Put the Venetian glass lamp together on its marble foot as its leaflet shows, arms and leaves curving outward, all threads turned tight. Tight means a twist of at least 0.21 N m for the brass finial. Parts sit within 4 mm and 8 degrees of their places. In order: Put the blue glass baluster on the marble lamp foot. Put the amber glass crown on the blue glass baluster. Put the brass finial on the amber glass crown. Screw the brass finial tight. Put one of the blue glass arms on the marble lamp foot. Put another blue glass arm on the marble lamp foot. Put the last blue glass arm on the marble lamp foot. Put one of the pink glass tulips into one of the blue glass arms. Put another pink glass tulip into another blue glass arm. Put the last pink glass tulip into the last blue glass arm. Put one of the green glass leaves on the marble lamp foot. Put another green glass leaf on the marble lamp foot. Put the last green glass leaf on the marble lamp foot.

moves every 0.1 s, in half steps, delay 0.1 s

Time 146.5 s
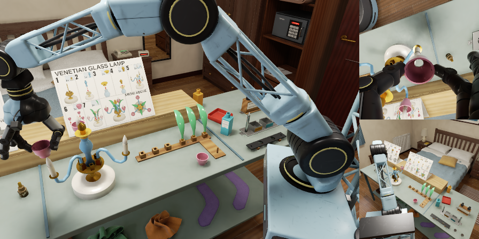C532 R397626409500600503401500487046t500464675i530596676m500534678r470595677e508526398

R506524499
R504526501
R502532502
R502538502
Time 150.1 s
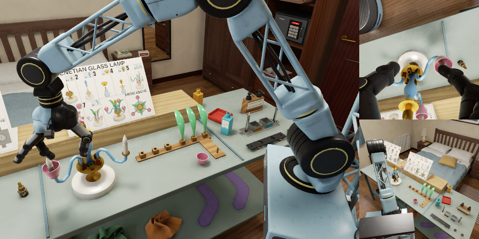C532 R421629404498600503401499484071t500452676i530624657m500546678r470621660e526510395

R634522529498494498500
R630528536498492498500
R630530544500492498500
R626532546500494498500
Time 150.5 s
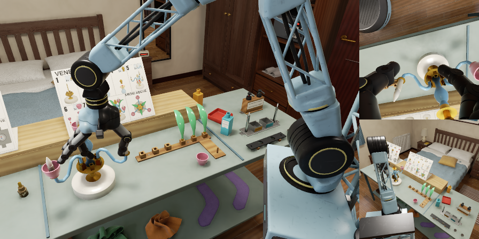C532 R445633409498600502402498480071t500452676i530624657m500546678r470621660e545499398

R625536551500494498500
R621538555499494496500
R618540560497494496500
R614540562498494498500
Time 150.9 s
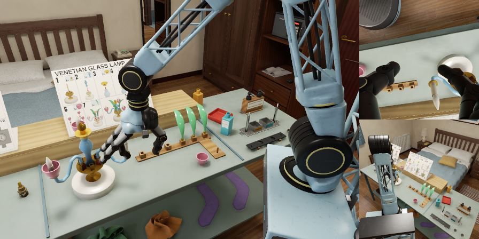C532 R475641420498600502403498474071t500452676i530624657m500546678r470621660e559493400

R613542566500494498500
R611544569500492498500
R606548574500492498500
R600548578500494500500
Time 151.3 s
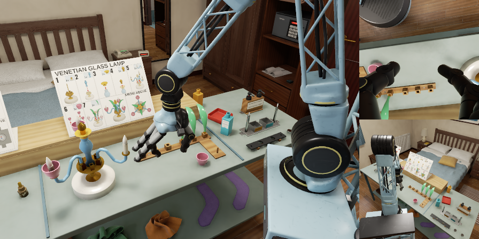C532 R499650434498600500405498469071t500452676i530624657m500546678r470621660e567491405

R595550581500494500500
R587552584500494500500
R575554588502494498500e470518555
R566554590502496498500e457524555
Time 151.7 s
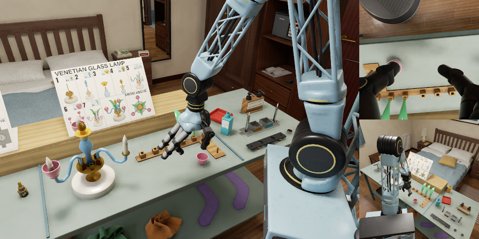C532 R516659449498600499406497465071t500452676i530624657m500546678r470621660e567492414

R547556584502496500500e451532564
R527558577
R512556555
R502550530
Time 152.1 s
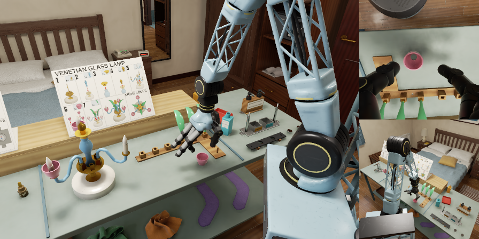C532 R529671467498600499408498462071t500452676i530624657m500546678r470621660e559498428

R499532508
R498514500
hold
R500498500500500500500
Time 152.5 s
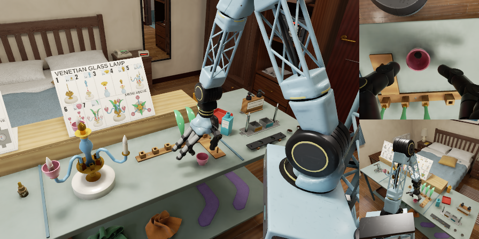C532 R529680473498600500408498462071t500452676i530624657m500546678r470621660e554503436

hold
hold
R500516500
R500532498
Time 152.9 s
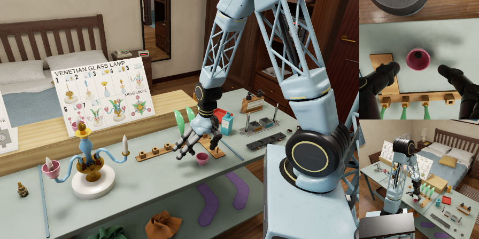C532 R529679473498600499408498462071t500452676i530624657m500546678r470621660e554503436

R500542500
R500540500
R502534498
R500528500500500500500
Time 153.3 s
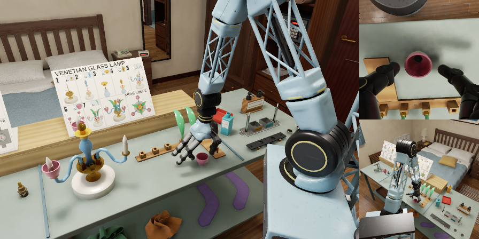C532 R529687472498600499408498462071t500452676i530624657m500546678r470621660e550508443

R500516500
hold
hold
Rt500502500m500498500r500504497
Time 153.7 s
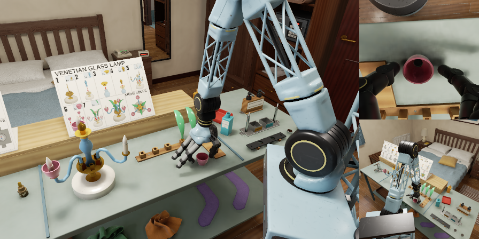C532 R529691472499600499408498462071t500452676i530624657m500546678r470621660e548510446

R500502500498500500500t500505500m500495500
Rt500509500m500491500
Rt500511500m500489500
Rt500512500m500489500
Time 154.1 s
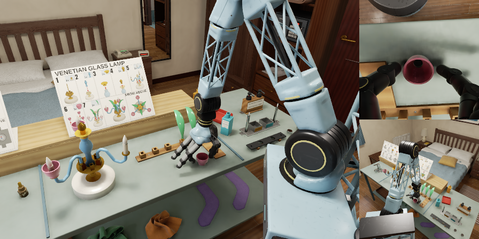C532 R529691472498600499408498462066t500454676i530624657m500543678r470624658e549510447

Rt500508500m500493500
Rt500504499i500499501m500494499r500498501
Rt500508498i500495504m500485496r500494505
Rt500512496i500493506m500478493r500493506
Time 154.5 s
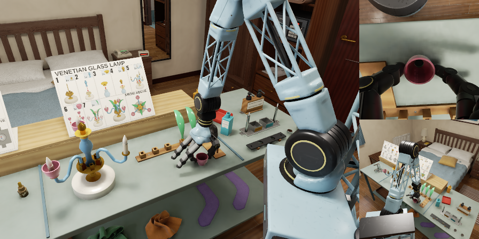C532 R529691472498600498408498462048t500463676i530624657m500535678r470623658e549510447

Ri500492506r500492506
R500496500t500514496i500492506m500478494r500492506
R500480498i500492506r500492506
R500458498i500492505r500492505
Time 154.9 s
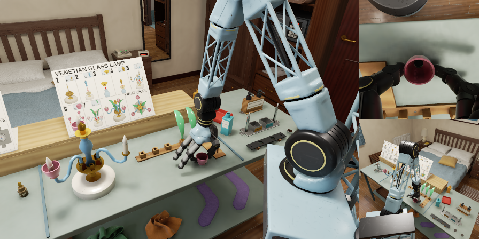C532 R529691472498600498408498462046t500464675i530614665m500533678r470614666e549510447

R493432497i500492505r500492505
R485412494500498500500i500492505r500492505
R470396486500494502500i500492505r500492505
R452386479500490502500i500492504r500492504
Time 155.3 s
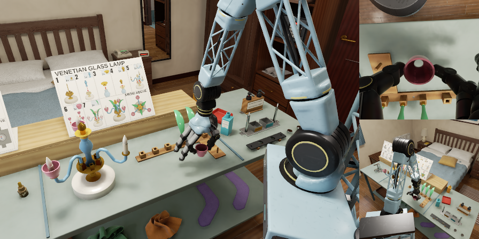C532 R527675471498600499408497461046t500464675i530604671m500533678r470604672e555502435

R437386471500488500500i500492504
R424394467500488500500i500494503r500496502
R414402462500488500500r500497501
R407410459498488500500
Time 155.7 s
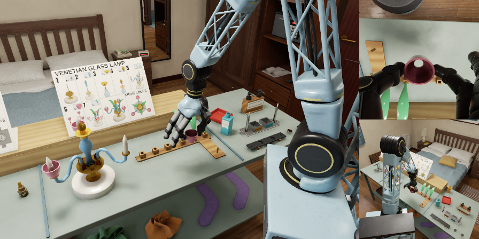C532 R514652465497600499412497453046t500464675i530596676m500533678r470597676e566493417

R401418456498488500500
R396426454498488502500
R390434451498488502500
R388440452500488502500
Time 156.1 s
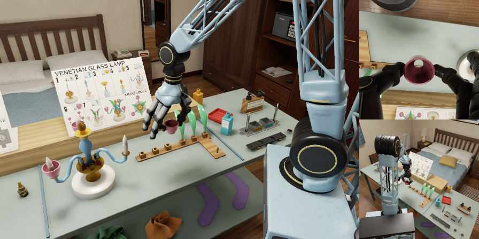C532 R493635456496600499416496446046t500464675i530595676m500533678r470595676e570491409

R386446450500488502500
R388452452500488502500
R396462452498490502500
R407472459498492502500
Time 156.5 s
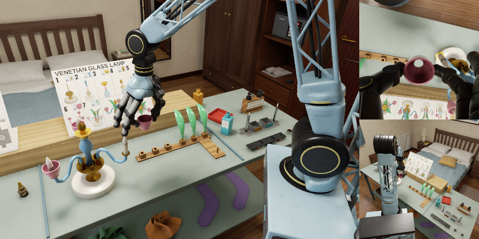C532 R469624446495600499421496439046t500464675i530595676m500533678r470595676e563492407

R427488468
R446500476500498502500
R468516487
R487526496
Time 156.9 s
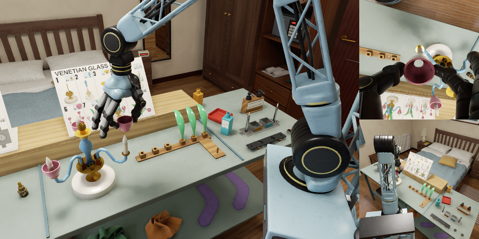C532 R455622439495600498423495437046t500464675i530595676m500533678r470595676e554495407

R498520500
hold
R502500500
hold
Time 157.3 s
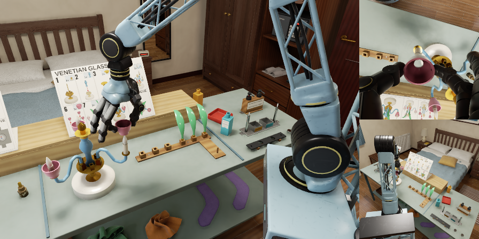C532 R454626439495600498423495437046t500464675i530595676m500533678r470595676e552496408

hold
hold
R500508500
R500518502498500500500
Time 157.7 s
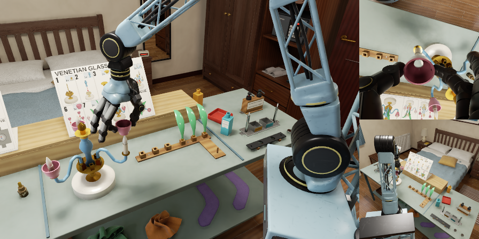C532 R454626439494600498423495437046t500464675i530595676m500533678r470595676e552496408

R500526502
R500530502
R500532500
R498536500
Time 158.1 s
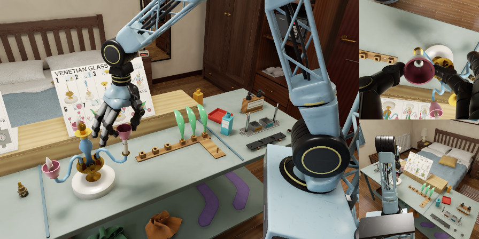C532 R454632439495600498423494437046t500464675i530595676m500533678r470595676e549498409

R498540500
R498546500
R498550500
R498550500
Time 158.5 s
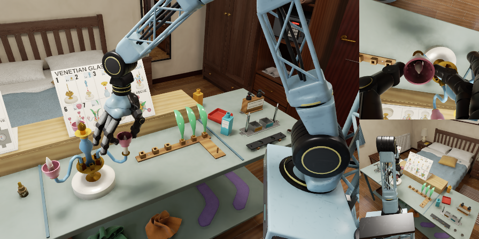C532 R454639439495600497423494437046t500464675i530595676m500533678r470595676e545500411

R496542501
R498532500
R500518500
hold
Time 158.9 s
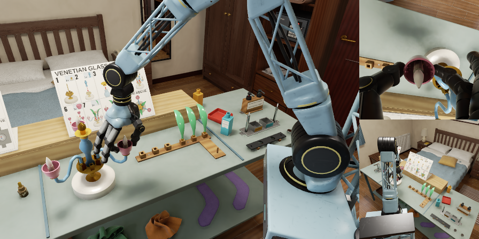C532 R453649439495600497423494437046t500464675i530595676m500533678r470595676e540503413

hold
R500498500502500502500
R502494500503500504500
hold
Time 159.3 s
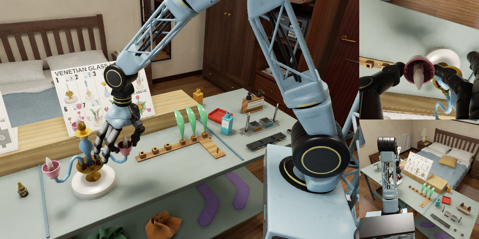C532 R453649439494600498423494437046t500464675i530595676m500533678r470595676e540503413

hold
hold
R500502500
R500504500
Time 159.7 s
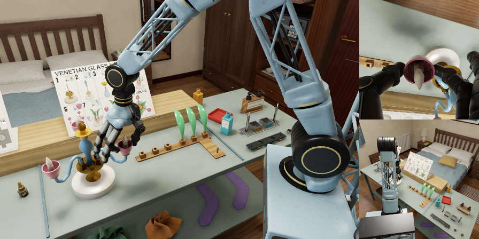C532 R454649439493600499423494437046t500464675i530595676m500533678r470595676e541502412

R500506502500500498500
R500506502
R500506500
R500506500
R500506500
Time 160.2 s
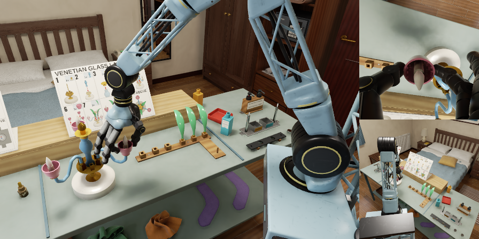C532 R454649439494600498423494437046t500464675i530595676m500533678r470595676e540503413

hold
hold
R500500500
hold
hold
hold
R500500500
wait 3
